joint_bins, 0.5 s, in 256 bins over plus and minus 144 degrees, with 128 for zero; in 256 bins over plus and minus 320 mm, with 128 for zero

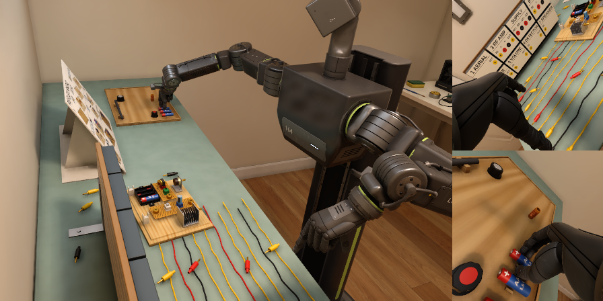R joints 89 104 -109 83 54 -66 91, 264 -742 22, 0 1 -100, -15 -99 -1, 20, tips 12 23 105, 20 56 106, 6 56 105, -8 34 56, -18 33 50. L joints 128 104 -110 130 92 -71 3, 379 360 182, 0 0 -100, -91 42 0, 60, tips 13 11 103, 13 -88 104, 5 -36 62, -9 -33 56, -18 -33 51. Torso joints 644. Base. Camera 838 717 679, -47 -74 -48, -86 50 8

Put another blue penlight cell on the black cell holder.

128 128 128 128 128 128 128 0 128 131 128 128 126 128 128 127 128 128 128 128 128 128 128 128 128 128 128 128 128 128 191 128 128 128 128 128 128 128 128 128 128 128 128 128 128 128 128 128 128 128
